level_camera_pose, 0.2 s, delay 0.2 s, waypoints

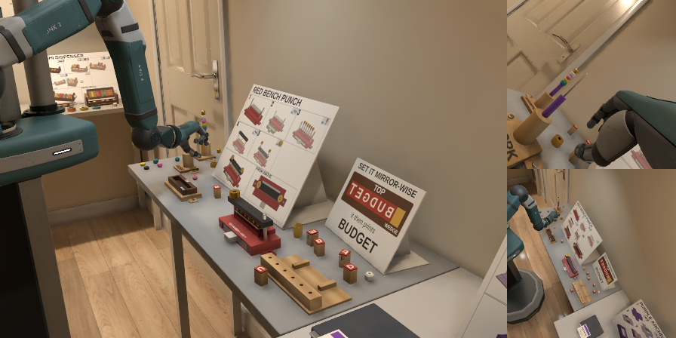R -169 393 1367, 39 78 50, 45 -63 63, 18, tips 15 23 124, 15 70 125, 6 43 74. Base. Camera 474, -1 32 95, 100 3 0
R458598592539578550545437563018t500500500i500500500m500500500 B500500500

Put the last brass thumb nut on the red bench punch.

R460600598528591530548460578018 B501500500
